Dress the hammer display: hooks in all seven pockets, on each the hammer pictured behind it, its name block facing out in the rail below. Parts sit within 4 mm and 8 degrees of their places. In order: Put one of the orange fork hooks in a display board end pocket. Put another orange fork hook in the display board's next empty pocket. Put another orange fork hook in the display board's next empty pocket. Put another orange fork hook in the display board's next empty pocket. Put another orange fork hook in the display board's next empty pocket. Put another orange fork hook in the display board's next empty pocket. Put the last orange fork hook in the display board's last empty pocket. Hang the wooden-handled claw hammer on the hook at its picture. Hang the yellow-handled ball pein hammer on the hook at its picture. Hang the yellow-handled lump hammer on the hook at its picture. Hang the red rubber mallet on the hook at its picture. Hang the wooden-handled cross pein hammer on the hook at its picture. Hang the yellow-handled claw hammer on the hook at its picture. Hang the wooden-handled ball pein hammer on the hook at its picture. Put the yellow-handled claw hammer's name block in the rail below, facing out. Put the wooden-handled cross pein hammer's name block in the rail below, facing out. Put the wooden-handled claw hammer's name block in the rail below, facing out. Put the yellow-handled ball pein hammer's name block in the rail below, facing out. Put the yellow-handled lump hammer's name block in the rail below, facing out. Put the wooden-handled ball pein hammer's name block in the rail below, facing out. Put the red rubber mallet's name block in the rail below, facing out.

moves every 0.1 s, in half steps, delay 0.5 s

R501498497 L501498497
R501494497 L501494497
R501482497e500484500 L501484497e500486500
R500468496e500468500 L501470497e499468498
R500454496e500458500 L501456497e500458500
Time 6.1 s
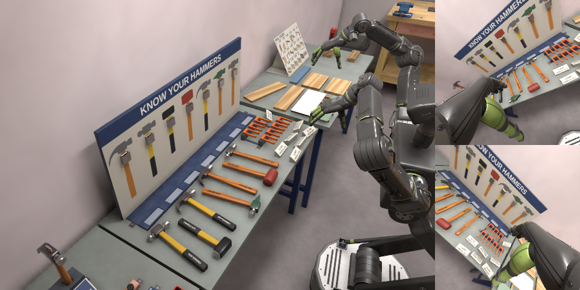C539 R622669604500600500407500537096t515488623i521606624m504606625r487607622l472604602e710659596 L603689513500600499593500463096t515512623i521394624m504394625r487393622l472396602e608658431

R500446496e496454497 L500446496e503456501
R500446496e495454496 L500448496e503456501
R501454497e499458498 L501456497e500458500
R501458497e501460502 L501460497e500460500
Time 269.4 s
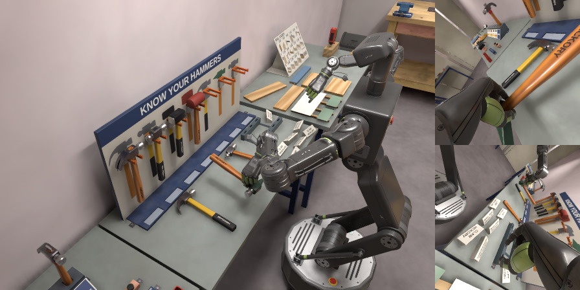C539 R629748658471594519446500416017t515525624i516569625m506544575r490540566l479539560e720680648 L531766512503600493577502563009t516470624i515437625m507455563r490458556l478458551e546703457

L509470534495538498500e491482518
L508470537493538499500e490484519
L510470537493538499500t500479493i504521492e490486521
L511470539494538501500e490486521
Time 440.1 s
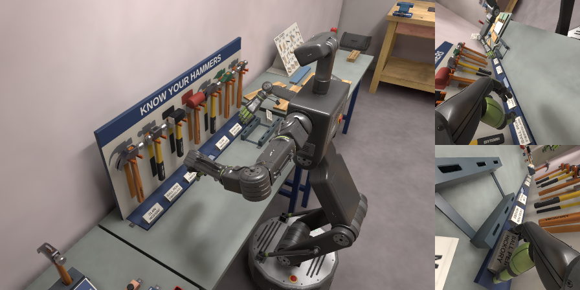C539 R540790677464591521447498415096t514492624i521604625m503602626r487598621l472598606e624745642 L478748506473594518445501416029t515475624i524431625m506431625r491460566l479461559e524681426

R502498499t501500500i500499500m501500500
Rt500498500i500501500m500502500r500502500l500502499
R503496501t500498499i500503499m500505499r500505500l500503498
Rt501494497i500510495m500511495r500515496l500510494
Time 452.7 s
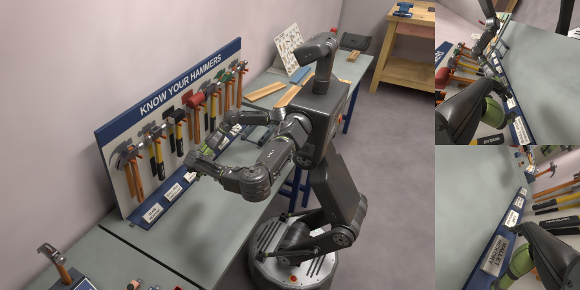C539 R487777580466591525445503416096t515481619i521611622m504613621r487613618l473608600e583749615 L478749506473594518445501416029t515475624i524431625m506431625r491460566l479461559e524681426

R549470472495500496500
R535476480496500497500
R518486491e496496505
hold
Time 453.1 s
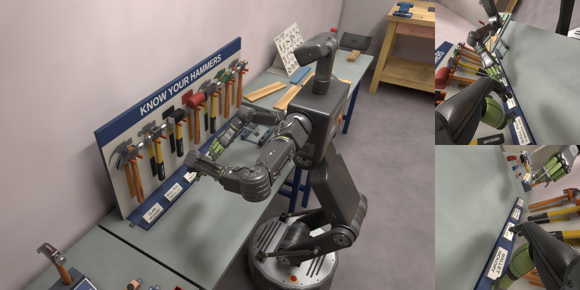C539 R503768571464590523447501415096t515481619i521611622m504613621r487613618l473608600e590753616 L478748506473594519445501416029t515475624i524431625m506431625r491460566l479461559e524681426

hold
hold
hold
hold
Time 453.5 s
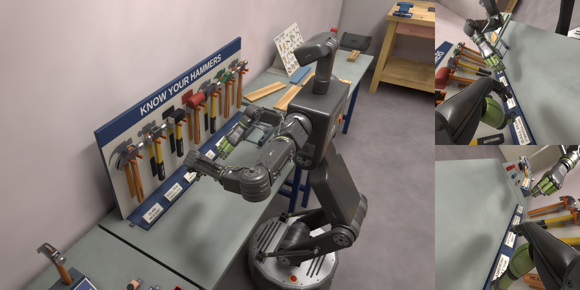C539 R510764566466592521447500415096t515481619i521611622m504613621r487613618l473608599e591754616 L478749506473594518445501416029t515475624i524431625m506431625r491460566l479461559e524681426

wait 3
Rl499503498
hold
hold
Rl500500499
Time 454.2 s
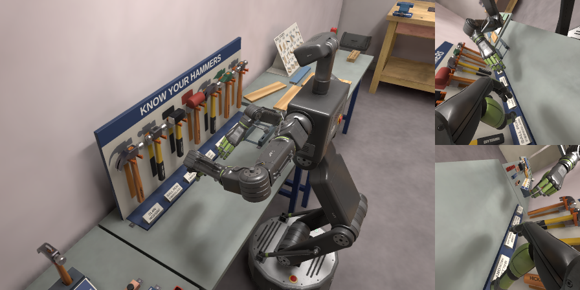C539 R510764566466592521447500415096t515481619i521611622m504613621r487613618l473609599e591754616 L478749506473594518445501416029t515475624i524431625m506431625r491460566l479461559e524681426

Rl500499500
hold
hold
Rl500500501
hold
